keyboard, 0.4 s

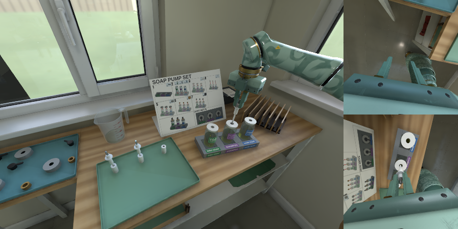R 269 311 482, 2 100 1, 67 -1 -74, 12. L -495 325 34, -1 100 0, 91 1 40, 46. Base. Head -24 37. Camera 551, 0 60 80, 100 0 0

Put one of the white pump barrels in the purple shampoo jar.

R> d1 f46 x12
